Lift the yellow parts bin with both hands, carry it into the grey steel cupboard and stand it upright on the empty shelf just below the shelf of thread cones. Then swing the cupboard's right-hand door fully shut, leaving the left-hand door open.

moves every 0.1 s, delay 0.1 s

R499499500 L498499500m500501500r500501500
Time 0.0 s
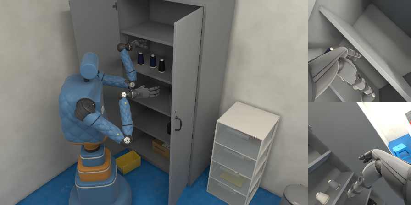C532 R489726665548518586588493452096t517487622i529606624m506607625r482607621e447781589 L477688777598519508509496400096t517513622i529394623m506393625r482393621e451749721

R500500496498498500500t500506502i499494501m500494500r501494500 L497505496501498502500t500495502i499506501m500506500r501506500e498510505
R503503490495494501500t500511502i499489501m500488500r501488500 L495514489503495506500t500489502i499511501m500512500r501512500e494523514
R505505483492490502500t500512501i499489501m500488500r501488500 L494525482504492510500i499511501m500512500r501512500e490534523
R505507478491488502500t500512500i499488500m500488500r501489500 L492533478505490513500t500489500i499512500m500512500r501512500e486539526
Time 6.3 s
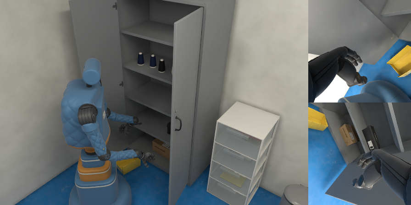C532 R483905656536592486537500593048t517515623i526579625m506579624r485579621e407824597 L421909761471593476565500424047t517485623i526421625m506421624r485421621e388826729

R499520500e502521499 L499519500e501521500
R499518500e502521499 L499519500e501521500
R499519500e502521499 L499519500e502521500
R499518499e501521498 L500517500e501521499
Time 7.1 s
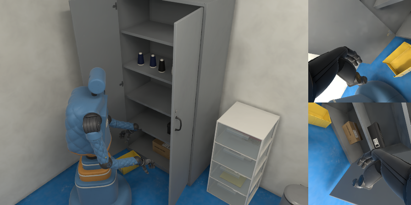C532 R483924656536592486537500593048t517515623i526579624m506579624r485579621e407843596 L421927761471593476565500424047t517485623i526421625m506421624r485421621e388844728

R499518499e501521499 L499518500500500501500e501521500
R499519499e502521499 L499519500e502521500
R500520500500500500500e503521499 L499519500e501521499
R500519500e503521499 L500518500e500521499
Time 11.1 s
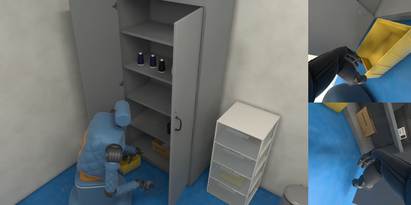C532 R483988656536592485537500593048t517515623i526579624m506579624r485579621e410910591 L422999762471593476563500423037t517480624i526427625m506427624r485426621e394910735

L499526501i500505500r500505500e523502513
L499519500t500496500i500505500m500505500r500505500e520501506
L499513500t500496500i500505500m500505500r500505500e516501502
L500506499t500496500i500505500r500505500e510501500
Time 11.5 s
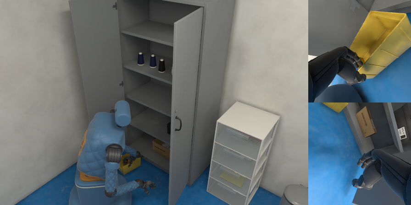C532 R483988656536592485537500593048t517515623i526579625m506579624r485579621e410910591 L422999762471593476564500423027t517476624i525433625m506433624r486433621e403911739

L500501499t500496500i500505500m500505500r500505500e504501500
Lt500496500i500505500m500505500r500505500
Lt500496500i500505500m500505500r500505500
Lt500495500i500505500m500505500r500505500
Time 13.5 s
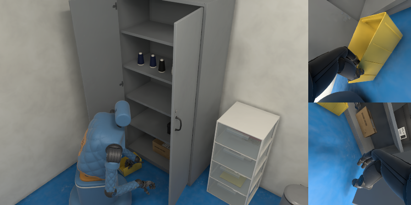C532 R483988656536592485537500593048t517515623i526579625m506579624r485579621e410910591 L426999752464593487535501406000t518461622i524446625m506449623r487452619e401911734

L508499485499519500500
L509499485499518500500
L509499485500518500500
L509499486500519499500t503469484m500507496r500503499
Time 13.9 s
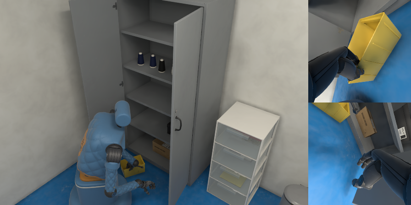C532 R483988656536592485537500593048t517515623i526579625m506579624r485579621e410910591 L430999746462592498507501400000t518461622i524446625m506449624r487452620e400911731

L509499488499519499500
L509499489499519500500
L511499489500518500500
L511500489500518500500
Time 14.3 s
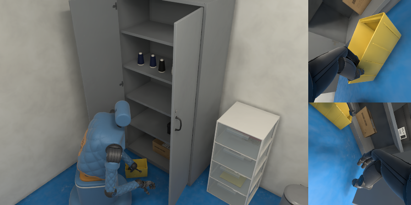C532 R483988656536592485537500593048t517515623i526579624m506579624r485579621e410910591 L434999741463593508479500402000t518461622i524447625m506449623r487453620e398911730

L512500489500519500500
L511500490499519500500
L512500490499518500500
L512500491499518500500
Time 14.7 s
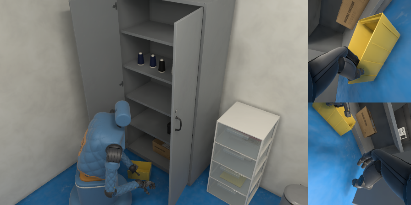C532 R483988656536592485537500593048t517515623i526579625m506579624r485579621e410910591 L439999737466592518453500412000t518461622i524446625m506450623r487453620e399911731

L513500491500519500500
L514500491500519500500e505500507
L515500491499519500500
L515500492499519500500
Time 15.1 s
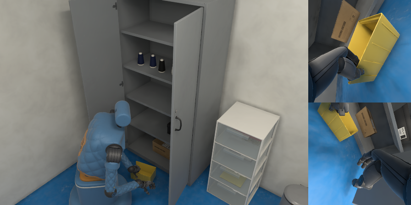C532 R483988656536592485537500593048t517515623i526579624m506579624r485579621e410910591 L446999734473592527430500429000t518461622i524446625m506450623r487454619e400911733

L515500492499519500500
L516500492500519500500
L517500491500519500500i498525487m500506497r500502499
L517500491499518500500
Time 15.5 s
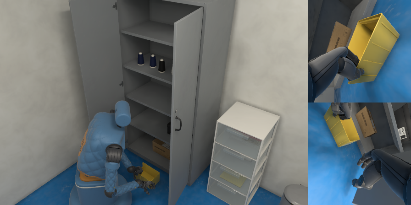C532 R483988656536592485537500593048t517515623i526579625m506579624r485579621e410910591 L453999730482592534413500451000t518461622i524446625m506450623r487454619e402911735

L517500491499518500500
L517500490500519500500
L517500490500519500500
L517500489499519501500
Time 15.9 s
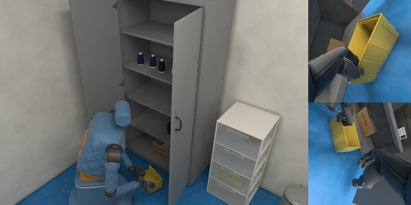C532 R483988656536592485537500593048t517515623i526579625m506579624r485579621e410910591 L461999726492592537403501477000t518461622i524446625m506450623r487454619e404911738

L516500489499519501500
L517500487500519500500
L517500486500519500500
L515500486499519500500
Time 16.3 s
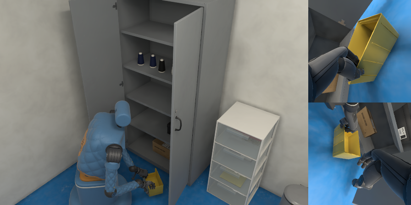C532 R483988656536592485537500593048t517515623i526579625m506579624r485579621e410910591 L469999720502592538400500505000t518461623i524446625m506450623r488454619e408911740

L514500485499519500500
L514500484500518501500
L513500483500518501500
L511500483500517500500t502469484m500505497e516499500
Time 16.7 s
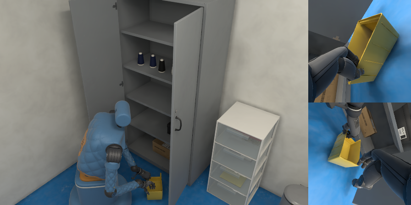C532 R483988656536592485537500593048t517515623i526579624m506579624r485579621e410910591 L476999712512592536405500532000t518461623i524446625m506450623r488454619e413911741

L509500485500514500500
L507500487500512501500
L505500489499509501500
L504500493499506500500
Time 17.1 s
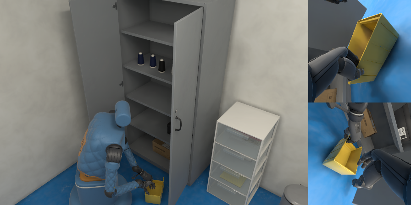C532 R483988656536592485537500593048t517515623i526579625m506579624r485579621e410910591 L480999706519593533413500549000t518461622i524446625m506450623r487454619e418911740

L501500497500504500500
L500500499
hold
hold
R502513502499497497500t500503500i500497500m500497500r500497500
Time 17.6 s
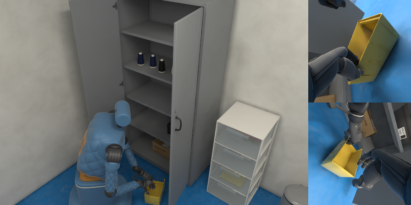C532 R483988656536592485537500593048t517515623i526579625m506579624r485579621e410910591 L480999705520592533414500552000t518461622i524446625m506450623r488454619e418911740

R504528505498494495500t500505500i500495500m500495500r500495500
R505538507498492494500r500495500
R505542507499492494500t500504500i500495500m500495500r500495500
R504539504499494496500t500503500i500495500m500495500r500495500
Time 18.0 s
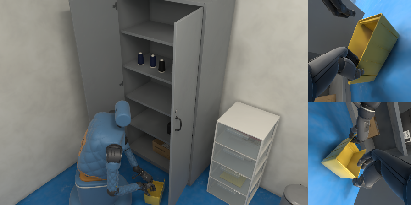C532 R485999658544589487529500596039t517519623i526575625m506575624r485575621e418912598 L480999705520592532414500552000t518461622i524446625m506450623r487454619e418911740

R503532502499496498500t500503500m500495500r500495500
R502523500t500503500i500496500m500495500r500495500
R501516500t500503500i500496500m500495500r500494500 Lt501470485i498526486r500502499
R501508500t500503500i500496500m500495500r500494500
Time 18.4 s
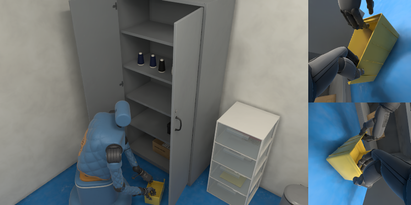C532 R487999659547587488524500597030t517522623i526569625m506569624r486568621e427912608 L480999705520592532414500552000t518461622i524446625m506450623r487454619e418911740

Rt500503500i500496500m500495500r501494500
Rt500503500i500496500m500495500r501494500
Rt500503500i500496500m500495500r501494500
Rt500504500i500495500m500495500r501494500
